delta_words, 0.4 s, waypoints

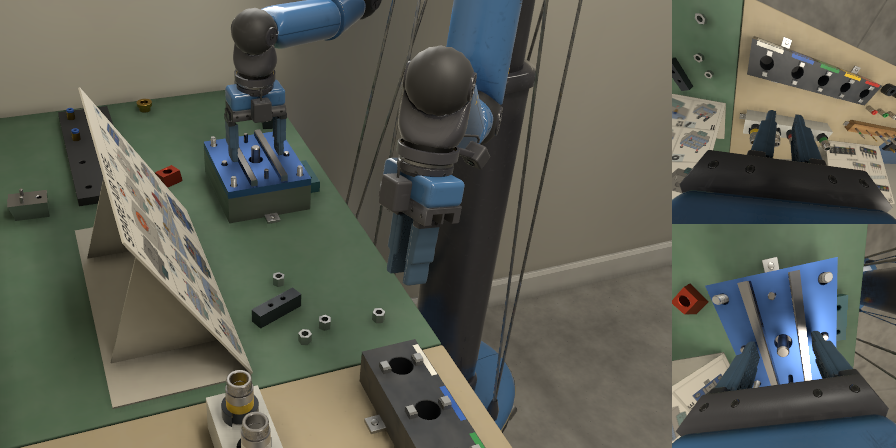R -112 764 1308, 0 100 0, 94 0 35, 74. L 109 608 777, -9 96 -25, 48 -18 -86, 24. Base. Camera 1711, 2 58 82, 100 -4 0

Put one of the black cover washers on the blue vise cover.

R left 50 up 30 away 30 cw 10 close 29 L away 1 close 1 B500500500
